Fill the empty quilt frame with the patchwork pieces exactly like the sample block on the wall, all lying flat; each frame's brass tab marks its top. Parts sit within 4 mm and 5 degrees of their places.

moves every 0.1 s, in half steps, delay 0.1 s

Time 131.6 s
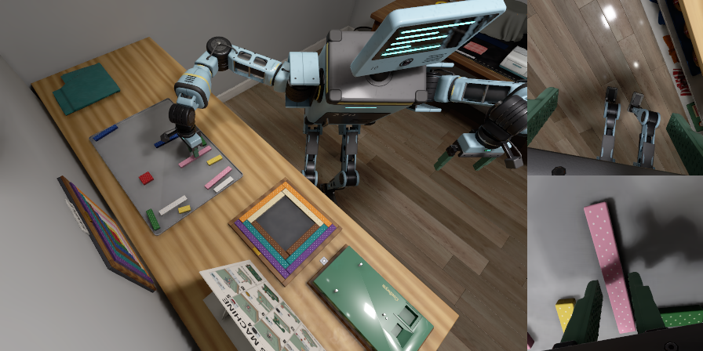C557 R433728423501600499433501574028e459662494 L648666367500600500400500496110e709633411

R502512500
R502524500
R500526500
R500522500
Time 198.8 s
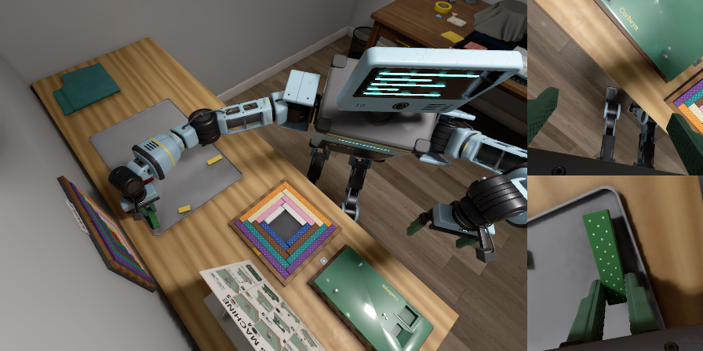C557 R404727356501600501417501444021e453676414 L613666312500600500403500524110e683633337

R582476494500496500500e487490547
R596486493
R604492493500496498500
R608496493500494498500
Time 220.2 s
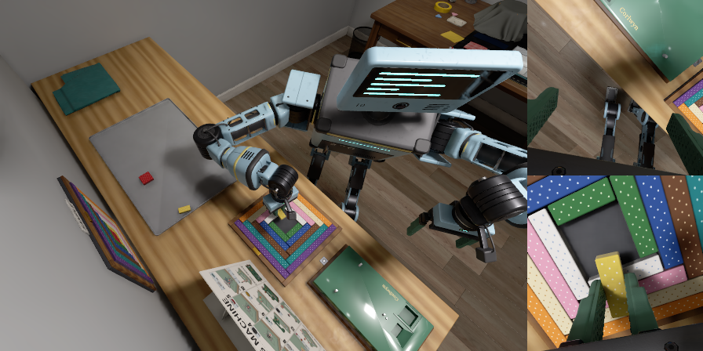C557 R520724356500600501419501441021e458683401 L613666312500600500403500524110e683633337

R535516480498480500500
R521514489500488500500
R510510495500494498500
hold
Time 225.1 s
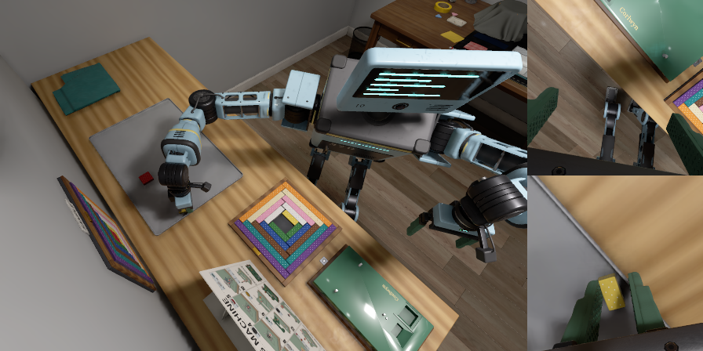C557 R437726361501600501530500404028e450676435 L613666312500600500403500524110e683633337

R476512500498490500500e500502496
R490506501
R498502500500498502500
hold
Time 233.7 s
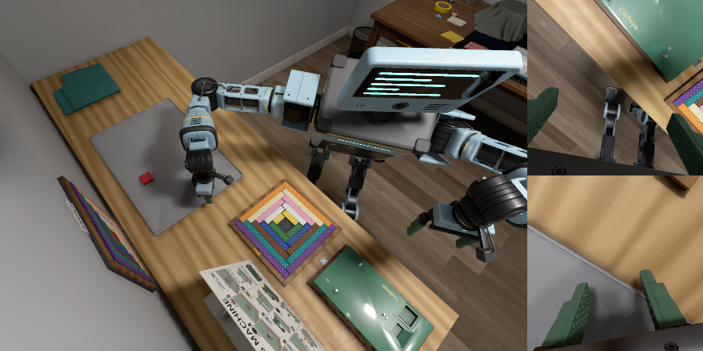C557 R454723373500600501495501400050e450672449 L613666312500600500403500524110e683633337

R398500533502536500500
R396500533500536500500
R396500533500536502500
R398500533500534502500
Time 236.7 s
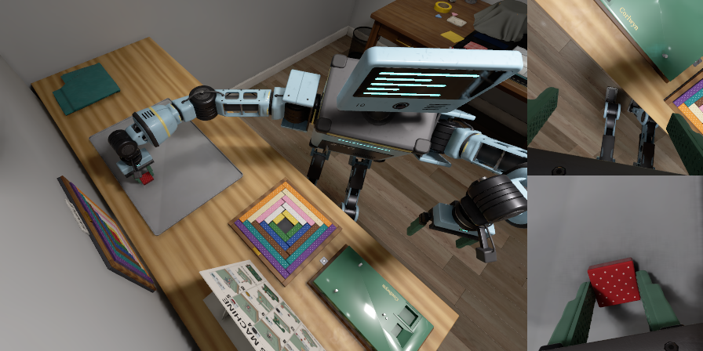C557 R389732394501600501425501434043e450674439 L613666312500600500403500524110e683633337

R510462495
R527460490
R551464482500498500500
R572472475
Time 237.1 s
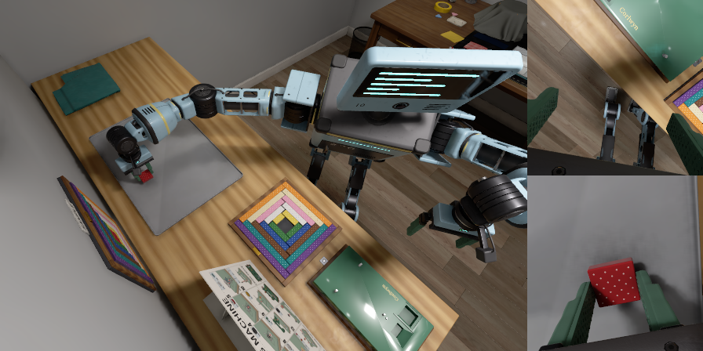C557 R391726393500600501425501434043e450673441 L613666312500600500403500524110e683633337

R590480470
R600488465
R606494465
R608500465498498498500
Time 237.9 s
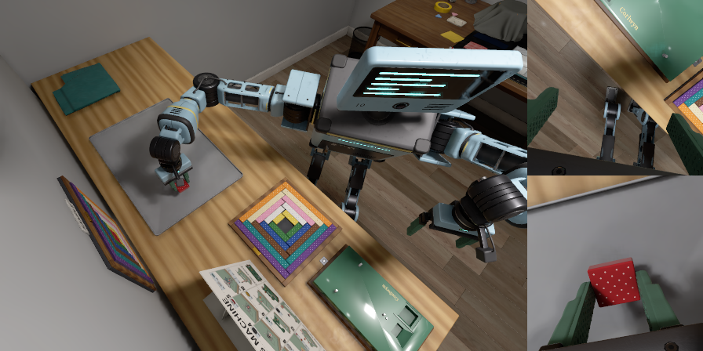C557 R435720378499600501426500433043e451671452 L613666312500600500403500524110e683633337

R608500463
R606500463500498498500
R606502463
R606500465e494504444
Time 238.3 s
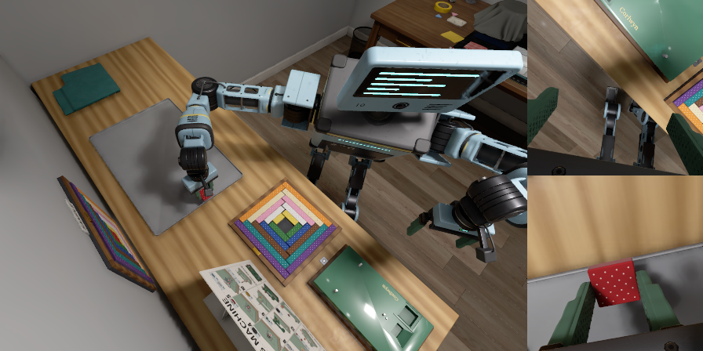C557 R455721371500600501426500432043e450672447 L613666312500600500403500524110e683633337

R608500465e498502436
R608500463e499502432
R608502465500498498500e505504422
R606500465
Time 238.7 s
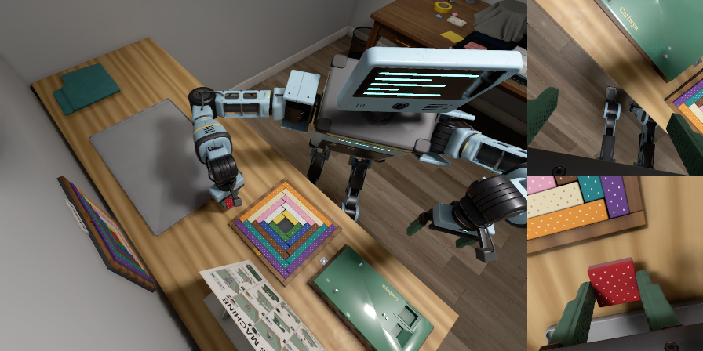C557 R478721363500600501427500432043e450673434 L613666312500600500403500524110e683633337

R606502465
R608504465
R608506465502498500500
R606510465e537504399
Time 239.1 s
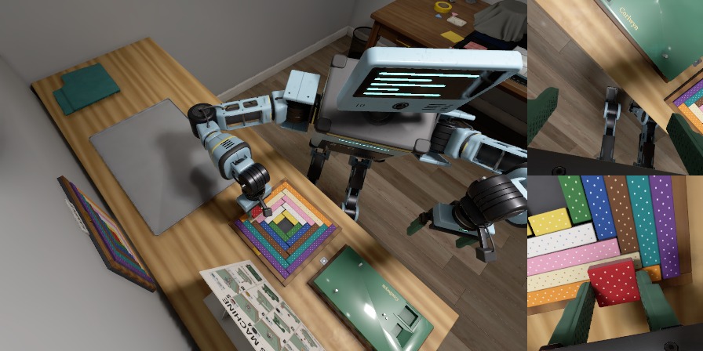C557 R500721356500600501427500431043e453675414 L613666312500600500403500524110e683633337

R596516467
R580518472
R557518482
R533514490
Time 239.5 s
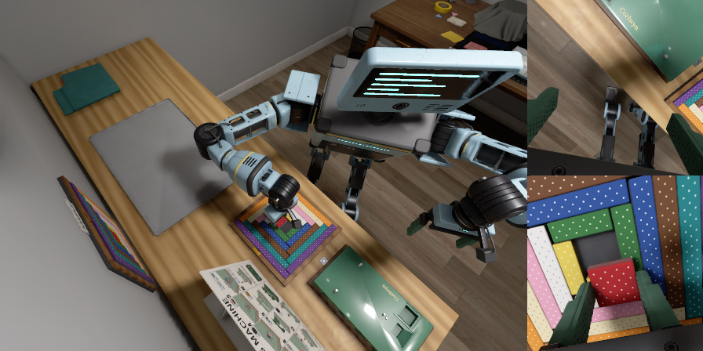C557 R522725348499600502428501431043e462677392 L613666312500600500403500524110e683633337

R516510495
hold
hold
hold
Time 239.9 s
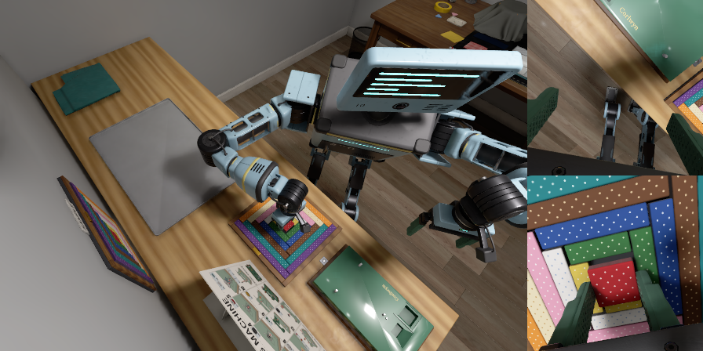C557 R525726347500600501428501431043e464678391 L613666312500600500403500524110e683633337

R500508500
R500516500
R498520502
R498516500
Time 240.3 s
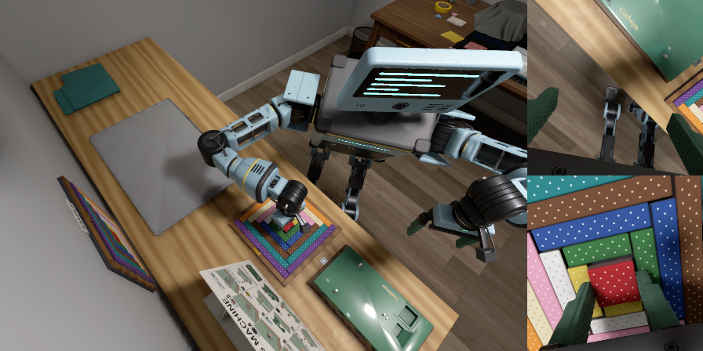C557 R525729347500600501428501431043e464679391 L613666312500600500403500524110e683633337

R500510500
hold
hold
hold
R500500500500500500516
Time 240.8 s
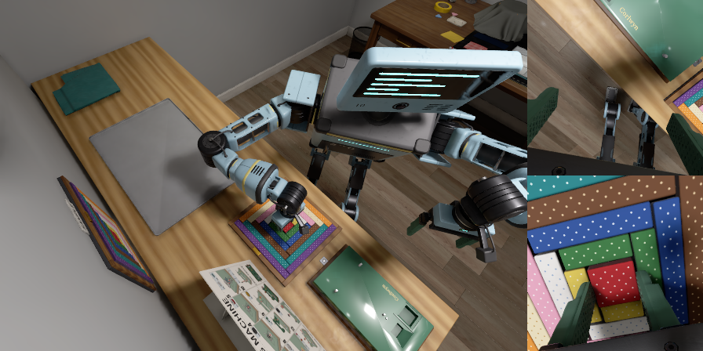C557 R525730347500600501428501431043e464680391 L613666312500600500403500524110e683633337

hold
hold
hold
R500484500
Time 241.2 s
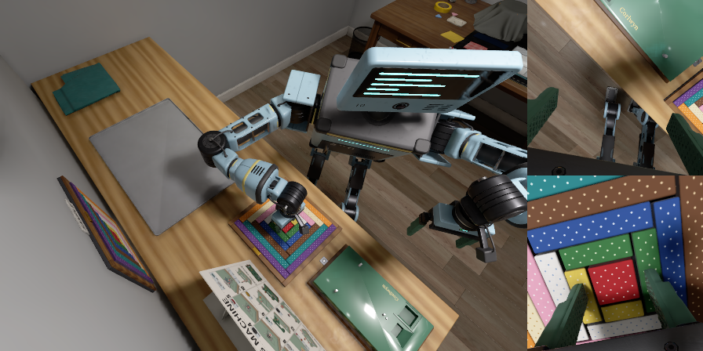C557 R525730347500600501428501431059e464680391 L613666312500600500403500524110e683633337

R500456500
R492434507
R479430519e482462523
R462438535
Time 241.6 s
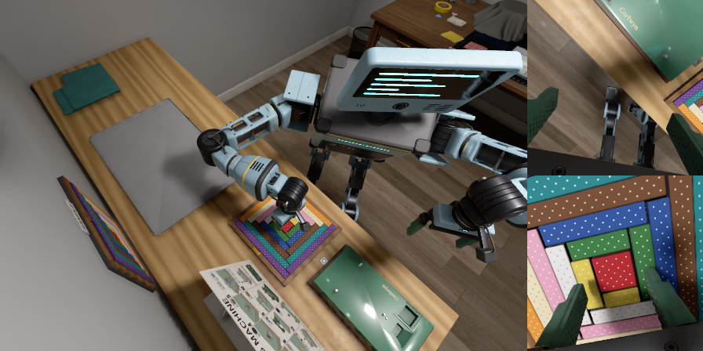C557 R524720348500600501428500431059e462675393 L613666312500600500403500524110e683633337

R447452550
R434468563500500500500
R425480571
R421490574500500500500
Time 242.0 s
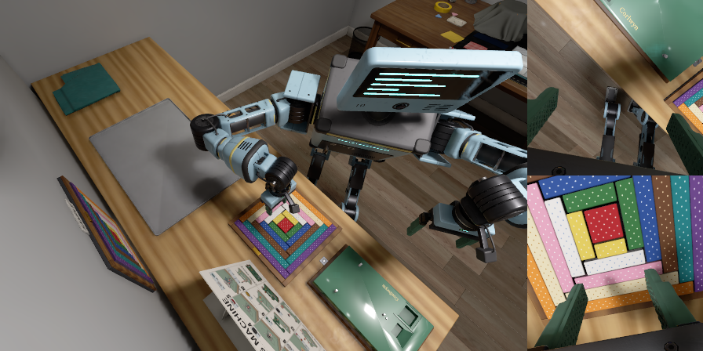C557 R514712358500600501428500431059e456671405 L613666312500600500403500524110e683633337

R421496574
R423500573500500500500
R423500573
R429500569
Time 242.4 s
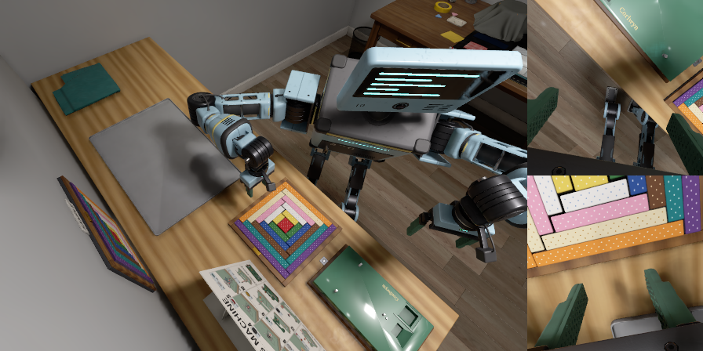C557 R497710374500600500428500431059e450671431 L613666312500600500403500524110e683633337

R440500556
R459500539
R475500522
R489500511
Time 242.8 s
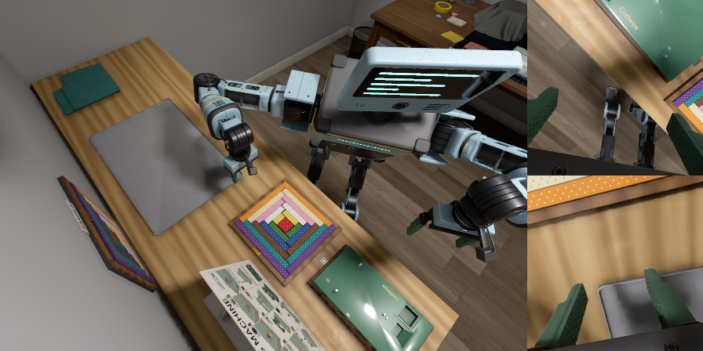C557 R485710386500600500428501431059e451670453 L613666312500600500403500524110e683633337

hold
hold
R500500500
hold
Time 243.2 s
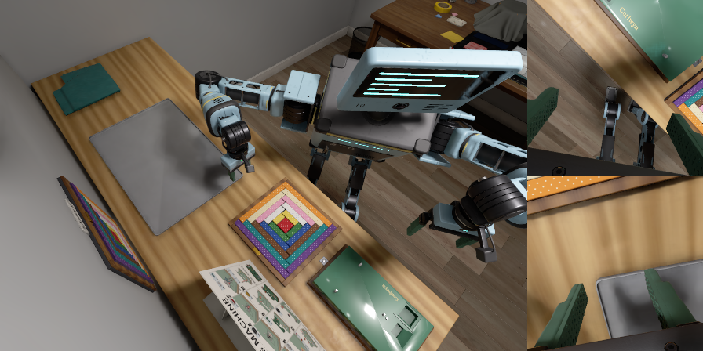C557 R484710388500600501428501431059e452670456 L613666312500600500403500524110e683633337

hold
hold
hold
hold
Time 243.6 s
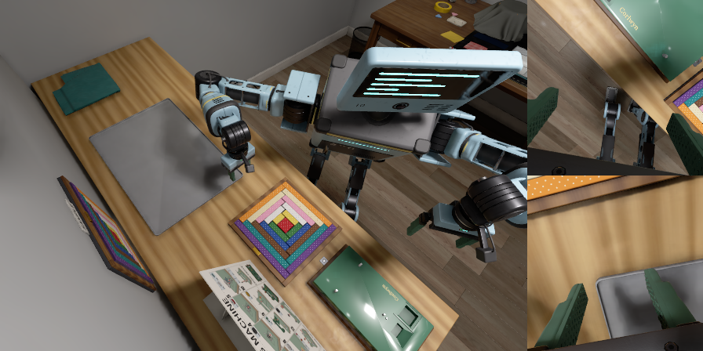C557 R483710388500600501428501431059e452670456 L613666312500600500403500524110e683633337

hold
hold
hold
hold
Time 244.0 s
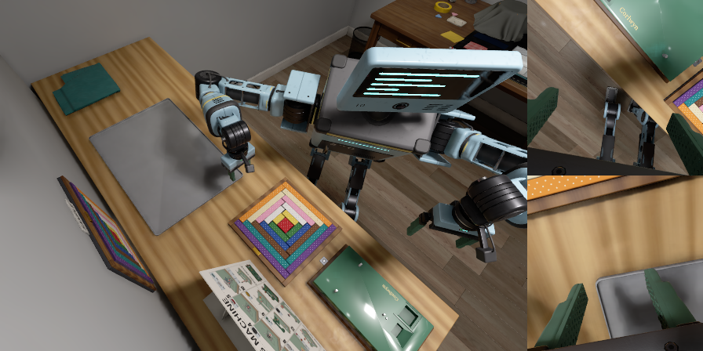C557 R483710388500600501428501431059e452670456 L613666312500600500403500524110e683633337

done
